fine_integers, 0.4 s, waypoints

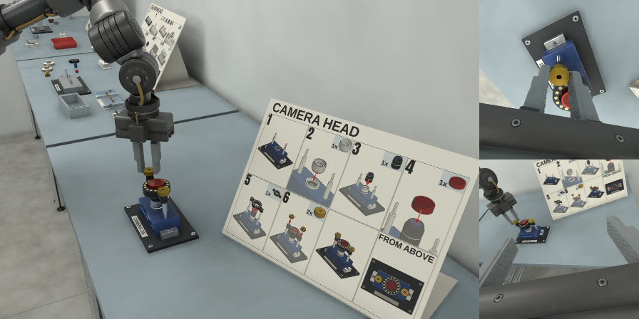R 512 -339 1173, 59 75 -30, 77 -64 -6, 110. L 563 143 940, 0 0 -100, 100 -4 0, 24. Camera 889 -715 1414, -13 88 -45, 99 15 0
51225,-33885,117319,-19845,-8795,-14063,11000,56299,14346,93955,22656,21732,-40,2394

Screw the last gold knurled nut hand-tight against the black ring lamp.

51239,-33916,117306,-19858,-8779,-14067,11000,56303,14311,93950,30140,8846,-62,44
